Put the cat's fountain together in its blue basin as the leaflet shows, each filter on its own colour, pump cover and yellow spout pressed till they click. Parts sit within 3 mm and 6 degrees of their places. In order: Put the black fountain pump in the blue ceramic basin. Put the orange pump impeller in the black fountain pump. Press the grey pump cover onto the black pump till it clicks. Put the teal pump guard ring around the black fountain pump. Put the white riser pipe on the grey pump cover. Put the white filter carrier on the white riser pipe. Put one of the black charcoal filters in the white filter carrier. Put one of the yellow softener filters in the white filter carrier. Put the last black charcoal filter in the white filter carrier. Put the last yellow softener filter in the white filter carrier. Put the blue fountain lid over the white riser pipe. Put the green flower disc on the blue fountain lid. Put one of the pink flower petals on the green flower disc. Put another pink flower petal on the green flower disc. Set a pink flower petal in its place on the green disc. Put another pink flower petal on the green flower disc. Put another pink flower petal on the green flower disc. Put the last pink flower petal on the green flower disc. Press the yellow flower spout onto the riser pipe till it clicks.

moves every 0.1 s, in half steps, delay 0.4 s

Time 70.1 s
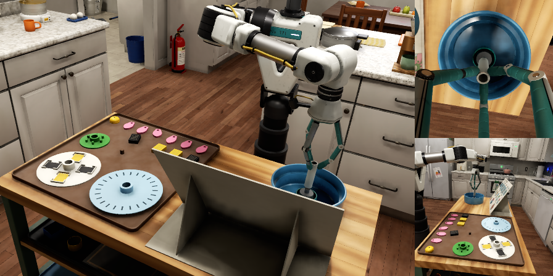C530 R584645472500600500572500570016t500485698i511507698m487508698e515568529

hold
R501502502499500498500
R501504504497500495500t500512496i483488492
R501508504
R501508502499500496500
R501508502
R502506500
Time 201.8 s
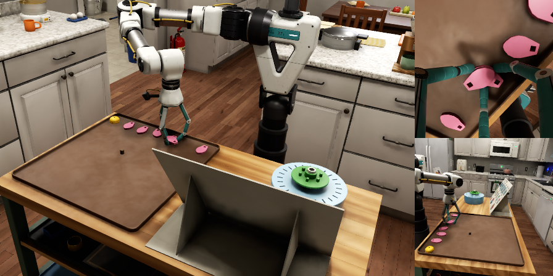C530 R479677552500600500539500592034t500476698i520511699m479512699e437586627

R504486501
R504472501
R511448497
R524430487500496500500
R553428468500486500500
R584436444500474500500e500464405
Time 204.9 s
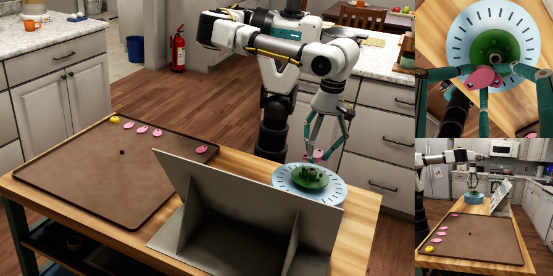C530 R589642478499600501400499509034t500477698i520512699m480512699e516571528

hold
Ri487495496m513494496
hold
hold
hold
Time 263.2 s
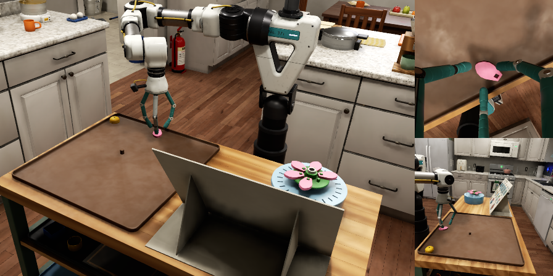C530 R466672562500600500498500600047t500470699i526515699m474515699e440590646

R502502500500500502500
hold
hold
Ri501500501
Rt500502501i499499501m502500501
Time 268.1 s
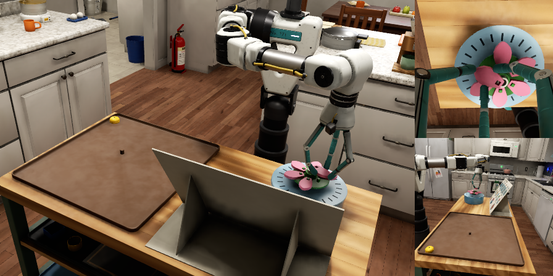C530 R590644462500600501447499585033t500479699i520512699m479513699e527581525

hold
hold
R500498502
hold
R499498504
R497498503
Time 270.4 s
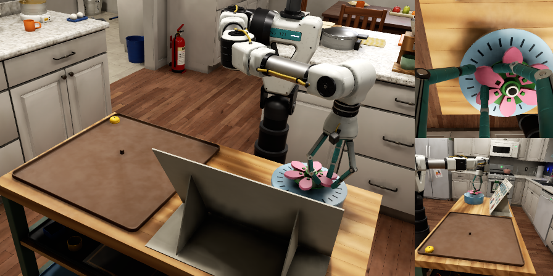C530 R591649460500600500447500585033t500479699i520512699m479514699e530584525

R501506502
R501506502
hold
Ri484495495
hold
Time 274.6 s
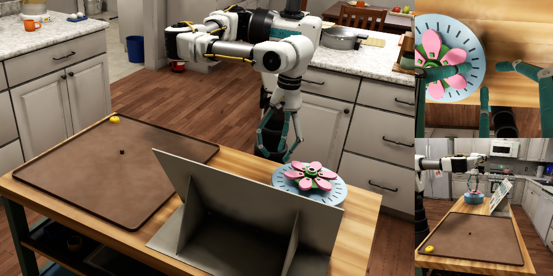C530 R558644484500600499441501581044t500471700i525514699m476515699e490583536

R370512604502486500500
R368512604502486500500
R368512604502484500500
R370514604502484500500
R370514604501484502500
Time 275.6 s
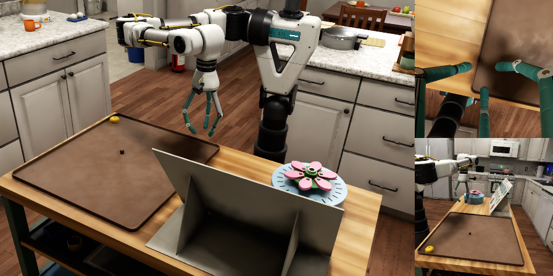C530 R505649523500600499427501568044t500471700i525514699m476515699e445590583

R370518602502486500500
R370518602501486502500
R368518602500486502500
R368518604500486502500
R368518604500488502500
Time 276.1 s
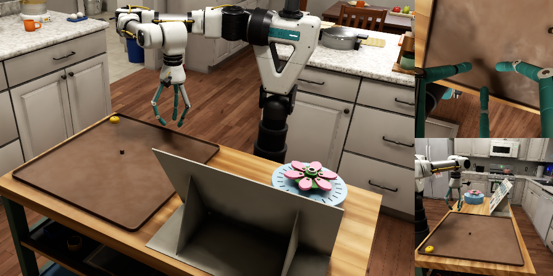C530 R479653543500600500420501561044t500471700i525514699m476515699e437590617

R370518604502488500500
R370514602501490502500
R373512599501490502500
R381510592500492502500e536490579
R395512584
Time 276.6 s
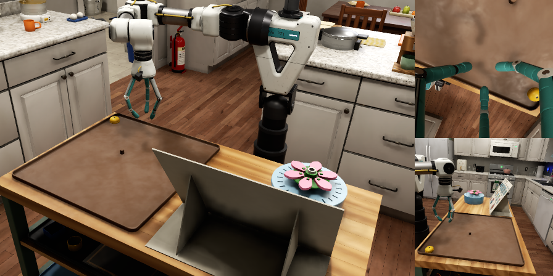C530 R453657562500600499415501553044t500471700i525514699m476515699e440588648

R416520568500496500500
R438528551
R461530532
R482526516
R494516507
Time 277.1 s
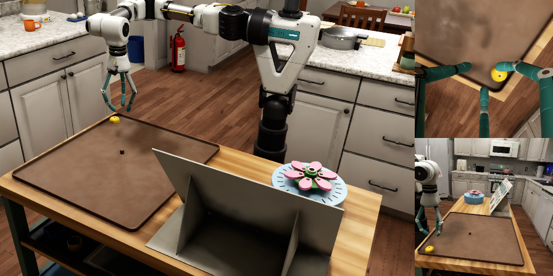C530 R429660580500600500412500548044t500471700i525514699m476515699e448585666

hold
hold
hold
hold
hold
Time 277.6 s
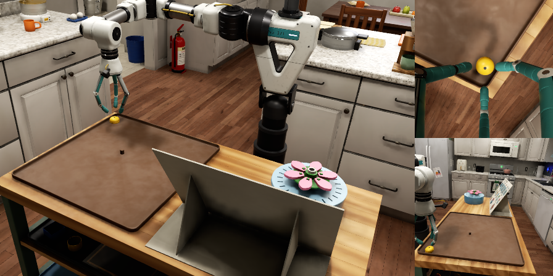C530 R423666585501600500412500548044t500471700i525514699m476515699e450585670

hold
R504496499
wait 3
R502502500t500498500i503501500m497501500
R502512500
R502528500i502501500
R504540499
R504546501
R504544501
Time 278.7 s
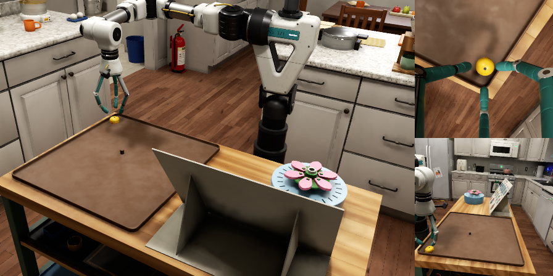C530 R423666585500600500412500548047t500470700i526515699m474515699e450585670

R502534500
R504524501
hold
hold
hold
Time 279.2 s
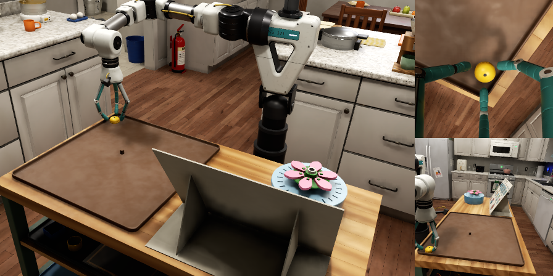C530 R423674585500600500412500548049t500469700i527515699m473516699e449585669

hold
Rt500503500i498499500m502499500
Rt500509500i493496500m507496500
Rt500502500i498499500m501499500
Rt500506498i492496498m507496498
Rt500503500i498499500m502499500
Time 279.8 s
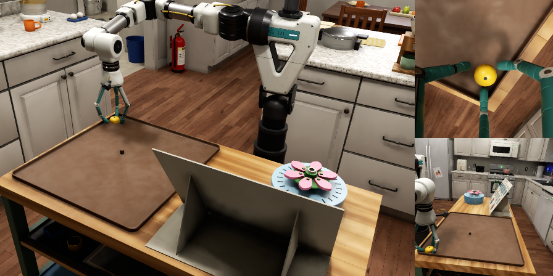C530 R423677585500600500412500548049t500469700i527515699m473516699e449585668

Rt500504501i497498501m503498501
Rt500501500i497498500m503498500
R502498500t500506497i489494496m510494496
Rt500512496i483491494m516490494
Rt500512496
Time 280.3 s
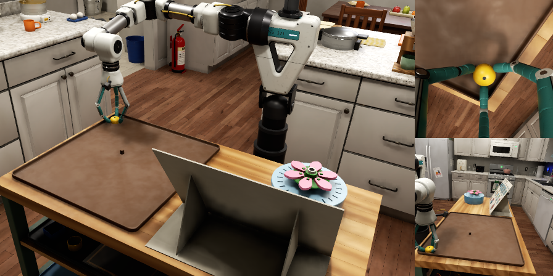C530 R423676585500600500412500548036t500477699i522512699m478513699e449585668

Rm516492495
hold
Ri484491494
hold
hold
R504486501
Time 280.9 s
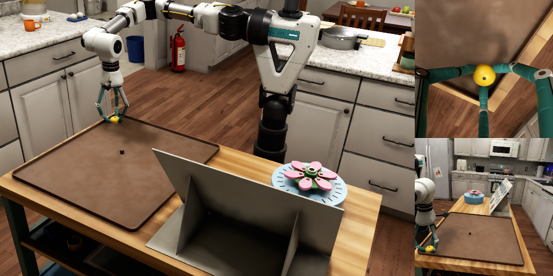C530 R423677585500600500412500548032t500478698i520512699m479512699e449585668

R504472501
R512450495
R524432485
R554432464
R586442443
R611456424498500500500
R628468414
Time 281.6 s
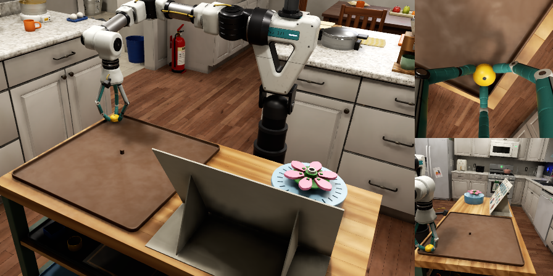C530 R423674585500600500412500548032t500479698i520512699m480512699e449585669

R635472409
R640474408496500499500
R640472407
R640472408497500497500m517493495
R640470407497500497500e468514377
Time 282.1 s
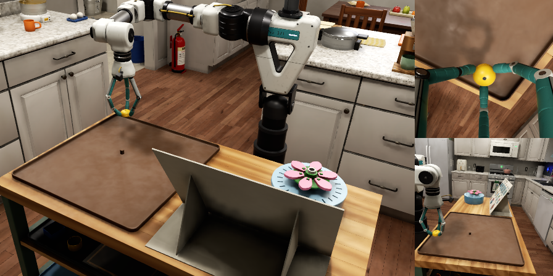C530 R438663574500600499412500548032t500479698i520512699m480512699e446586663

R640470407497500497500e475506366
R640468407496500499500e481502357
R640468408494500499500e491500352
R640468408
R638470408495498497500t500509498m516491495
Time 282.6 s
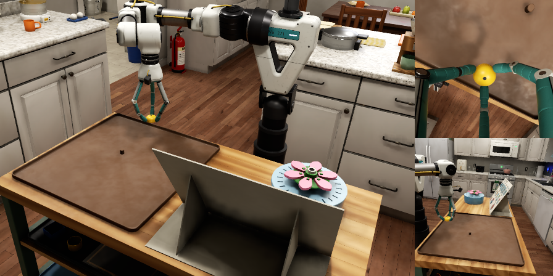C530 R464659556501600497412502548032t500479698i520512699m480513699e439590642

R638470408
R640474408495500497500
R640476407494500499500e548492339
R642478407494500499500e556490345
R642478407494500499500e568486350
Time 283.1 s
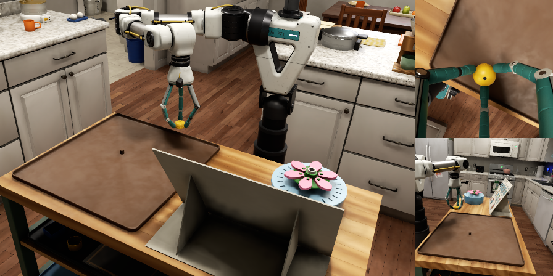C530 R491653537502600495412504548032t500479698i520511699m480513699e437590611

R642480407494500499500
R640480407494500499500
R640480407494500499500
R640482407495500497500
R642482407495500497500
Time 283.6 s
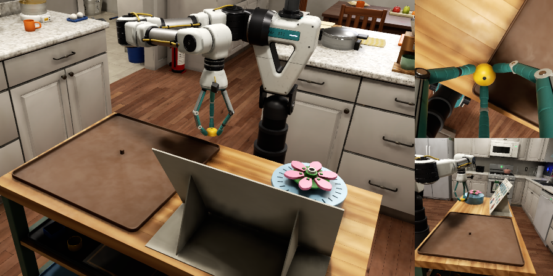C530 R517649519503600492412506547032t500478698i520511699m480512699e447589578

R642482407494500499500
R640480408494500499500
R640478408
R635476411494500499500
R625480417
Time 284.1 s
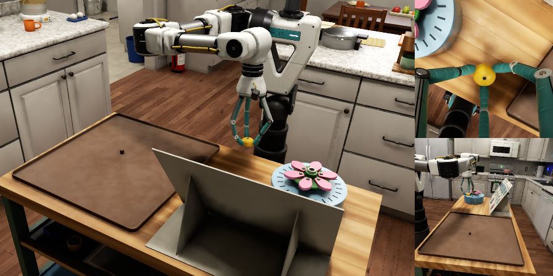C530 R544645500504599490412508547032t500478698i520511699m480512699e466586552

R613484427
R593496440
R571508453
R546518472
R526522486
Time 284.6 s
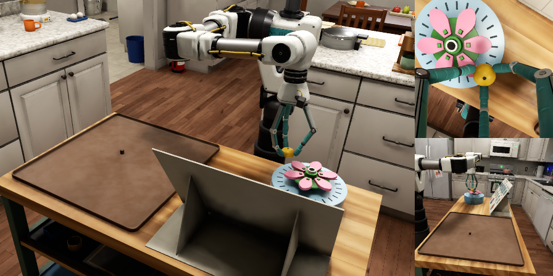C530 R570642482504599488412510547032t500478698i520511699m480512699e491583535

hold
hold
R502502500498500500500
hold
hold
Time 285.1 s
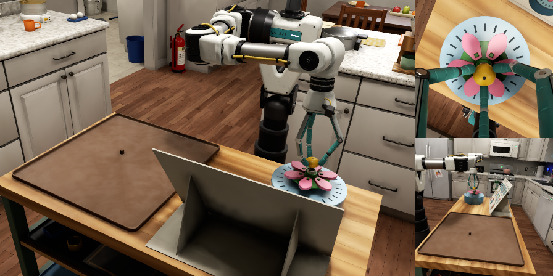C530 R584643473505599487412510547032t500478698i520511699m480512699e505583529

Ri483492494
R504498501
hold
hold
hold
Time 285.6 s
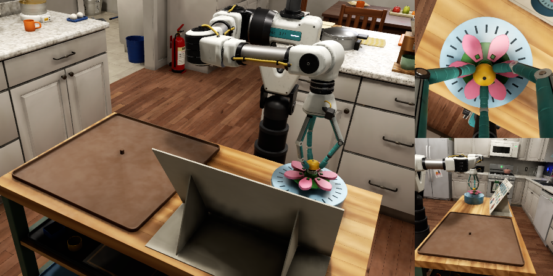C530 R584644473505599486412511547032t500478698i520511699m480512699e505583529

R503498503
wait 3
R504500501
R502504500
R501508502
R500510502
R502510500
hold
R505504497
R505500497
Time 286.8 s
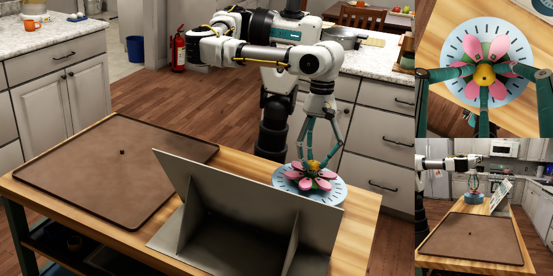C530 R584645473505599486412511547032t500478698i520511699m480512699e505584529

R505500495
R503502495505500503500
R503504495513500505500
R503506495519500507500
R505506495521500507500m517493494
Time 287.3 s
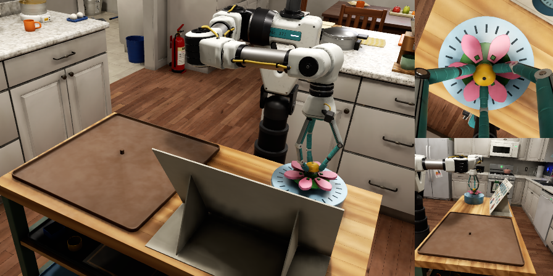C530 R584646473505599486412511547032t500478698i520511698m480512699e505584529

R505504497519500507500
R504504499513500505500
hold
hold
hold
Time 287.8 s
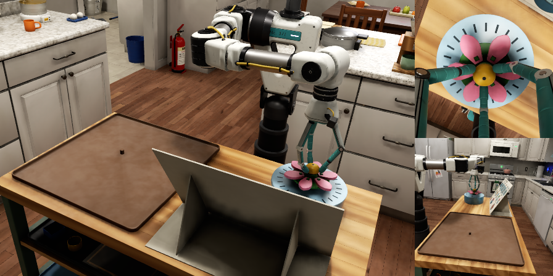C530 R584647472502600494412505547032t500478699i520511698m480512699e510584528

R502498500
R502498500498500500500
hold
hold
hold
hold
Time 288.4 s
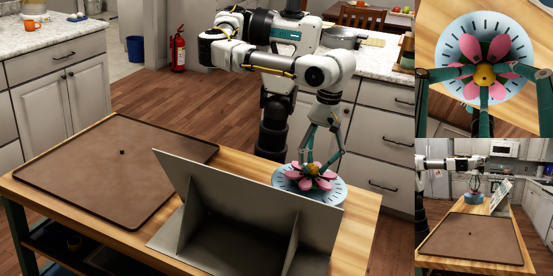C530 R584647472500600500412500547032t500478698i520511698m480512698e514584527

Rt500508498i485493496m514493496
Rt500503499i494497498m506497498
Rt500499500i501500500m499500500
Rt500499500i501501500m499501500
Rt500498500i501501500m499501500
Rt500498500i501501500m499501500
Rt500497500i502501500m498501500
Rm498501500
Rt500497500i502501500
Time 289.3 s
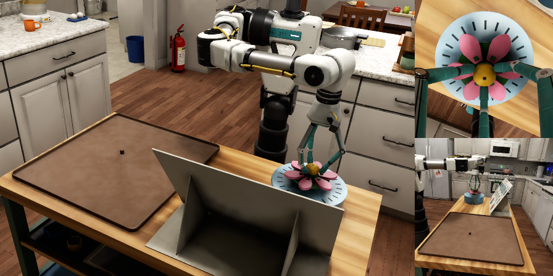C530 R584647472500600499412501547037t500476699i522513699m478513698e514584527

Rt500497501m498500501
Ri502501501m498500501
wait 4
R501500502
hold
hold
R501498502
hold
hold
R501490502
R502482500
R501474502
R503470503502500500500
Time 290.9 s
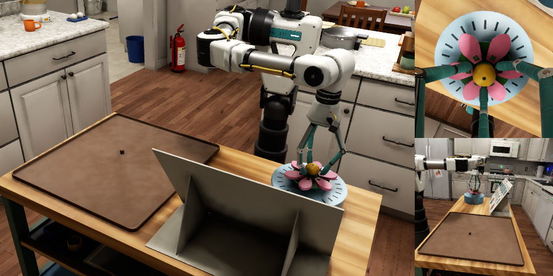C530 R584648472500600499412501547046t500470700i526515700m474514699e513584527

R503474503
R502480500
R502488500
hold
hold
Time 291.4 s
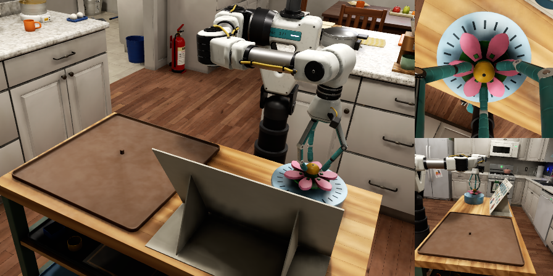C530 R584644472500600499412501547046t500470700i526515700m474514699e513583527

hold
Rt500503500i497499500m502499500
Rt500509500i492496500m507496500
Rt500512500i489494500m510494500
Rt500512500i489494500m510494500
Rt500510500i490494500m510494500
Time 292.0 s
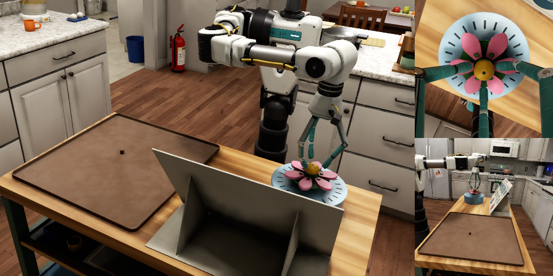C530 R584642472500600500412500547046t500471700i526515700m474514699e514581527

Rt500509497i489493496m511494496
R503502503t500502500i498499500m501500500
R503504503t500501500i498499500m501500500
R503506503t500512496i485491494m515492494
R502508500t500500501i501500501m500500501
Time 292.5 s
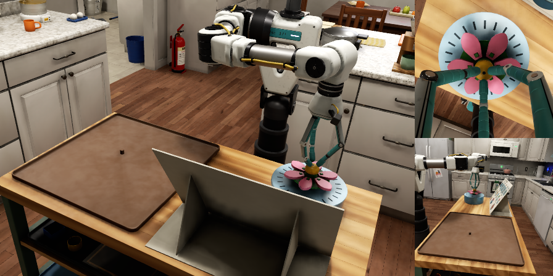C530 R584642472500600500412500547011t500488699i510506700m489506699e514581527

R502510500m497502503
R502514500m497502502
R502520500t500499500i505503502
R502526500
R500530500i506504503m498501501
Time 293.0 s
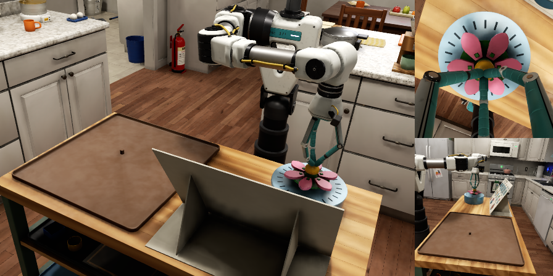C530 R584643472500600500412500547001t500492699i505503698m493504698e514582527

R500532500i507504504
Ri507505504m498501502
Ri506504503m498501501
R500524498501500502500t500505498i499500500m504498499
R500514498t500509497i493496498m509495497
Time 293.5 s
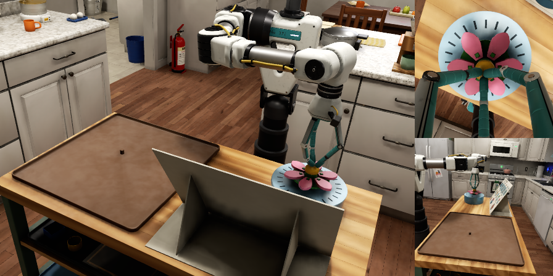C530 R584644473501600499412501547003t500490699i505503697m492504698e514582527

R500506498t500514495i486492495m516490494
R500500500t500521492i478487490m525485489
Rt500519492m523485489
Rt500515494i483490492m519488491
R500500500t500512496i486493495m514491494
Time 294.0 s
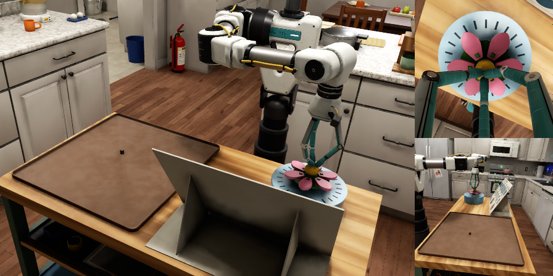C530 R584644473501600500412501547000t500492698i503502696m493505697e514582527

Rt500509497i489494496m512492495
Rt500508497i491495497m510494496
Rt500506498i493497498m507495497
R501500502t500504499i495498499m506496498
R501492502t500496500i503502500m498500500
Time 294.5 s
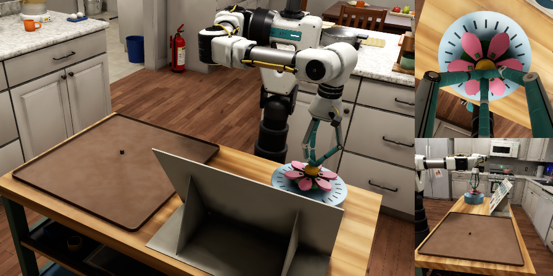C530 R584644472500600500412500547000t500494698i503501697m496503697e514582527

R501480502t500482501i517510502m484508501
R502458500t500472502i526515503m475514502
R501438502t500477501i522513502m478513502
R501430502t500489500
R501432502
R502446500
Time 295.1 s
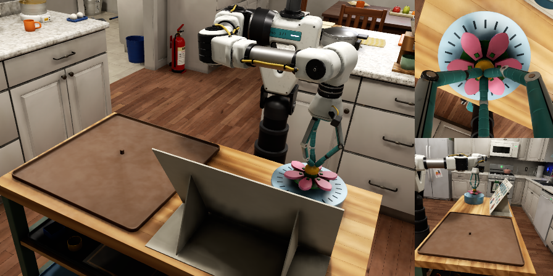C530 R584643472500600500412500547011t500486698i509505698m490505698e514581527

R504460501
hold
hold
hold
hold
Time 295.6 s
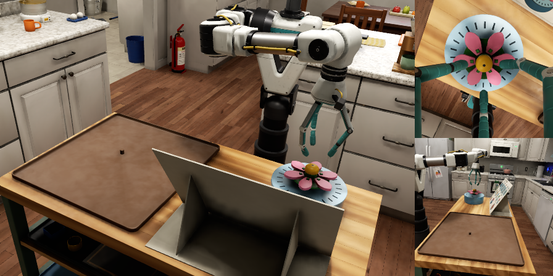C530 R584631472500600500412500547059t500464700i531518700m468518700e516575528

hold
hold
hold
hold
R501498502
